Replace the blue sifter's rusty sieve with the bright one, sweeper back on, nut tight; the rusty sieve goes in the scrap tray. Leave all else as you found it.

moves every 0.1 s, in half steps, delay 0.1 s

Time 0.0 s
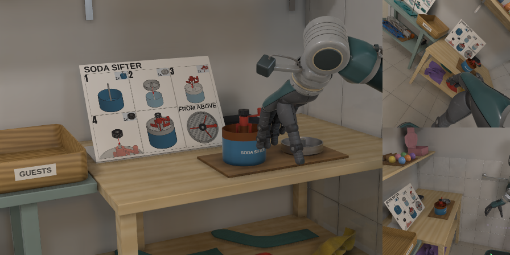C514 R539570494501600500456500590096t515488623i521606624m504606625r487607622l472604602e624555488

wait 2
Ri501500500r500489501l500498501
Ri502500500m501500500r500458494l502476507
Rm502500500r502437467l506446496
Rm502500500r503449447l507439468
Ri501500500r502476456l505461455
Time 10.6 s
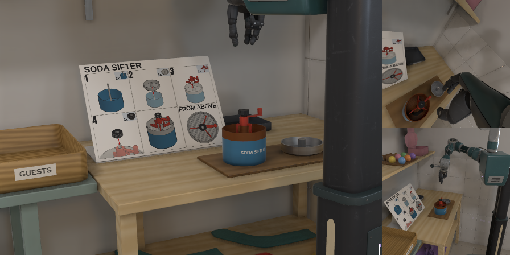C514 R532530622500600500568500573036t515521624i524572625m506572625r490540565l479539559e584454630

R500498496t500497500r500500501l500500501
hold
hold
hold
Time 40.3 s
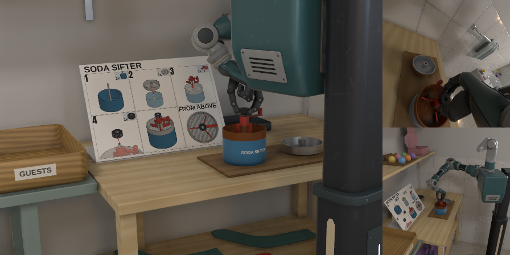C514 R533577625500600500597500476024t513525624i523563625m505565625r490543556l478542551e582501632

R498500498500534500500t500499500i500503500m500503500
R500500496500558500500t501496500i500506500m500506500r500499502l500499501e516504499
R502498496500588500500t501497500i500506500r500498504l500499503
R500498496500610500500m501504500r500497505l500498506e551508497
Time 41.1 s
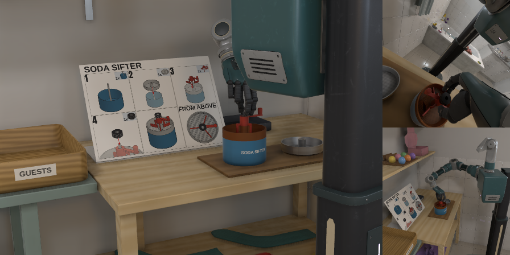C514 R533577625501600500508500400035t515522624i523571625m506572625r490541564l478539556e600504630

R498498496500622502500r500500502e604504465
R500500496500622502500l500500502
R498498496500622502500r500499501
R498498496500618502500e591502448
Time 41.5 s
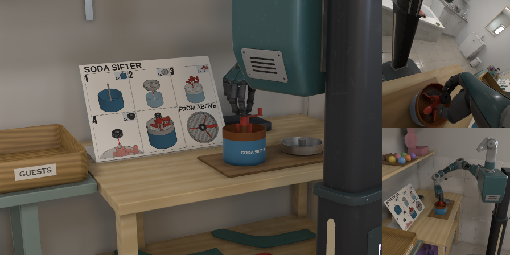C514 R533577625501600500430501429035t515522624i523571625m506572625r490541566l479539559e621505622

R498496496500602502500
R496498496502586502500
R496500496502576500500
R499498494500574500500
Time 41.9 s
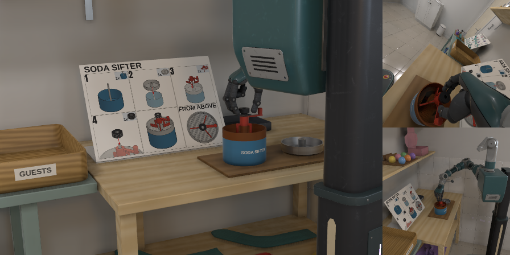C514 R533577625501600500401501487035t515522624i523571625m506572625r490540566l479539559e632506615

R499498494500572500500
R499498494500572502500
R498498496500574500500
R498500498500576500500
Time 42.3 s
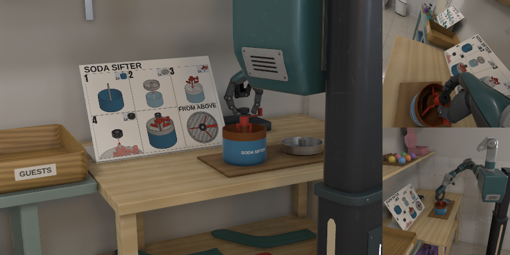C514 R533577624500600499407501537035t515522624i523571625m506572625r490540566l479539559e635507613

R496498500502578500500
R498500498502584500500
R498500498500596498500
R498500498500608498500
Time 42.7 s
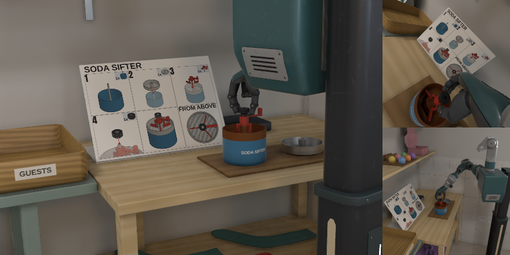C514 R533577625500600499445500583035t515522624i523571625m506572625r490540566l479539559e626508619

R498500500500618498500e376496565
R498500500500622498500e364492556
R500498502500622496500
R500498498500614496500t500503500i500497500m500496500e395512526
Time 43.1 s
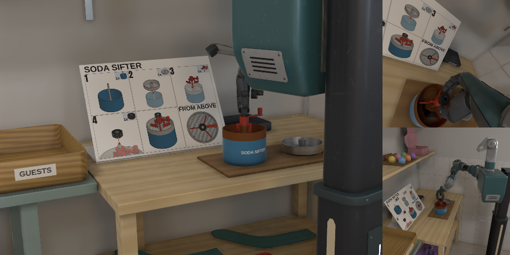C514 R532577625498600500525501597035t515522624i523571625m506572625r490540566l479539559e601508630

R502498496500594496500t500504500i500496500m500495500e420498517
R500498496500566496500m500495500
R500496496498536498500t500500501i500496500m500495500
R500500496t501498500i500496500m500495500
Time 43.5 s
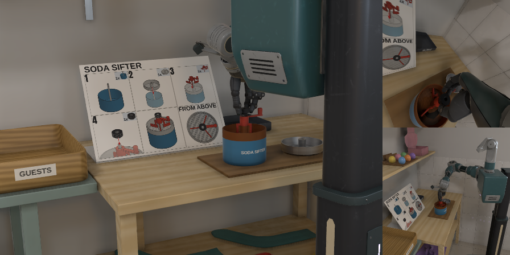C514 R532577625499600500568500573027t514525624i523567625m506566625r490540566l479539559e589509632

Ri500496500m500495500
Ri500496500m500495500
Ri500496500m500499500
Ri500496500
R498500496500492500500t500506499i500499499m500496498
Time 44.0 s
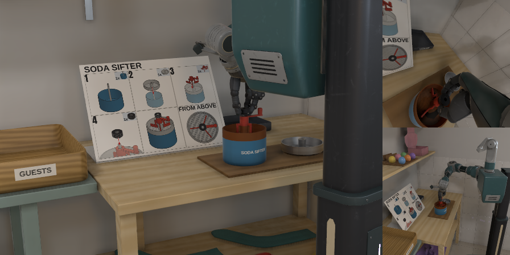C514 R533577625500600500569500573026t515522624i524563625m506563626r490540566l479539559e589509632

R498500496500468500500t501512498i499496498m500493497r500500498l500500498e514472497
R498498496500438500500t501518496i499493497m499490496r500500497l501500497
R500498496500408500500t501515497m499492497
R500498496500388502500t500512497i499493498r500500497l501501497e603488475
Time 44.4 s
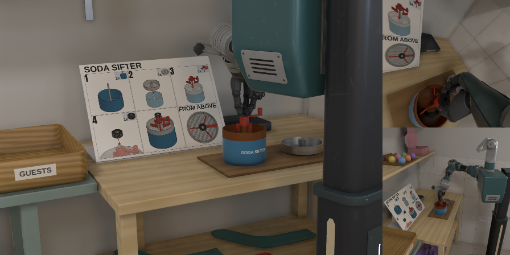C514 R532577625500600499544500590021t516526624i524563625m506562625r490540564l479539557e596505631

R501496494500380502500t500513497i499492498m500491497r500500497
R501496494502380502500t499515496l500500498e635496448
R501496494502384502500t499514496r500500497l500500498
R501496494502390502500t498514496i498491497m500491496l500500498
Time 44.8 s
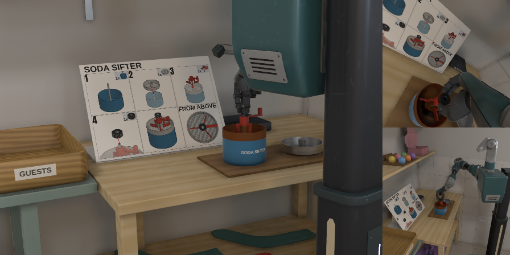C514 R532577625500600500464501593021t517527624i524563625m506562626r490540561l479540554e621503622

R501496494500404502500r500501497l500501498
R503496494500416502500
R503498494500422502500
R502496496500426502500r499501499l500501499
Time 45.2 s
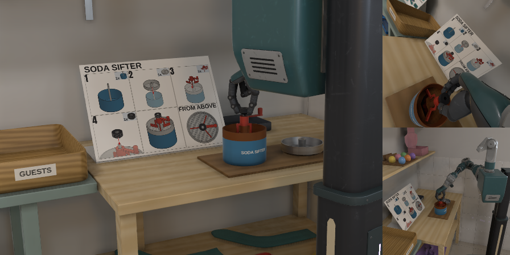C514 R532577625501600500414501551021t516527624i524563625m506562626r490541557l479541552e634505614

R502496498498430502500
R502496498498434502500
R502496498500432500500m500489495r500501499
R502496498500428500500
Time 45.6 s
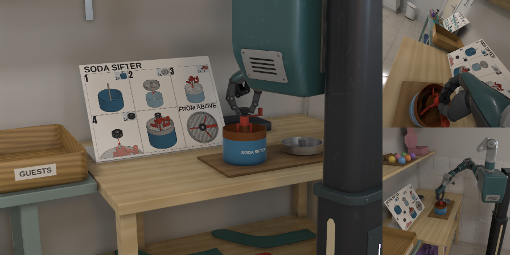C514 R532577625500600500400500504021t516527624i524563625m506563626r490541557l478542551e634505614

R502496498500424500500
R502496498498420500500
R502496500498404500500
R502496500498388500500
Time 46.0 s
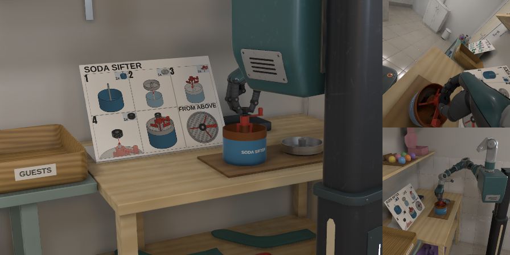C514 R533577625500600501413500450021t516527624i524563625m507563626r490542556l478542551e625504620

R500496500500378500500e403492549
R500496498500378498500
R502494500500378498500
R502494500500378498500e395492530
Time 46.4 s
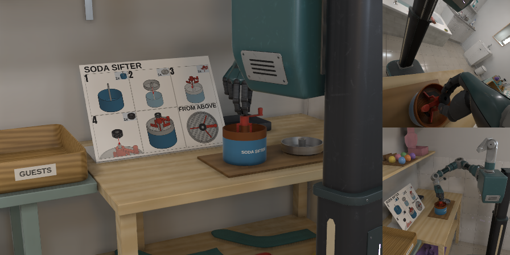C514 R533577624499600501479500402021t515527624i524563625m507563626r490542556l478542551e605504628

R502494500500376498500
R500494500500376498500e408488516
R500494500500378498500
R500496500502382498500e437484504
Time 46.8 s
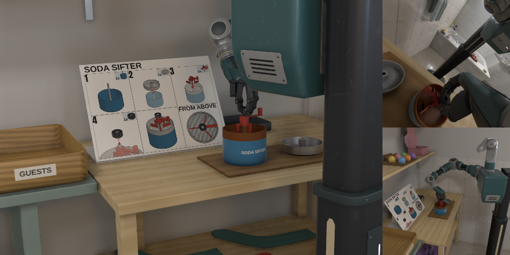C514 R533576625498600499562500421021t514526624i523563625m507563626r490542556l478542551e588501632

R498498500502402498500
R498496500502428498500i499493498m499490496r500501499
R498498498500460498500
R498498498
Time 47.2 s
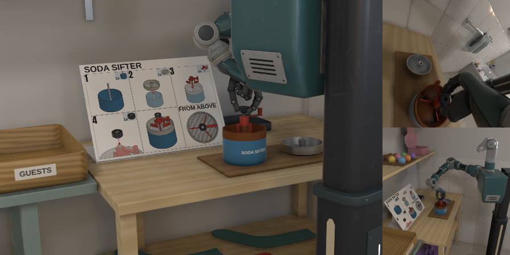C514 R533576625499600500596501473021t514526624i523562625m506562625r490542556l478542551e582500632

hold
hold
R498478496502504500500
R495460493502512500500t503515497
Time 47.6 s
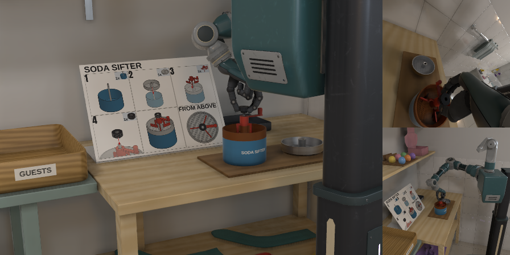C514 R533576625500600499597500475021t514526624i524562625m506562625r490543556l478542551e582499632

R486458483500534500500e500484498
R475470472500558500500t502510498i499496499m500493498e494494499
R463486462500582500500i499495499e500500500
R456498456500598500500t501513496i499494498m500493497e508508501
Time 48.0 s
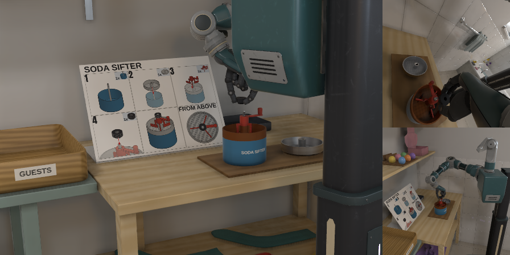C514 R529568621500600500586501448021t515526624i524562625m506561625r490543556l478542551e582497632

R454502452498606500500t500515496i499493498m500492496e518514502
R454502452498608500500e532514501
R454502452500610500500e544508498
R454502452500608502500e553502495
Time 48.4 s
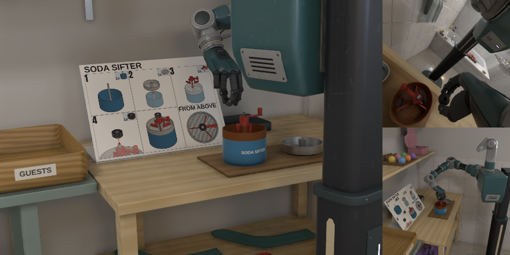C514 R520569612501600500528500404021t515526624i524562625m506561625r490543556l478542551e587499632

R454502452500608502500e555500493
R454502452500608502500e553494491
R458510456500602502500e541490492
R461518460500594502500e527478492
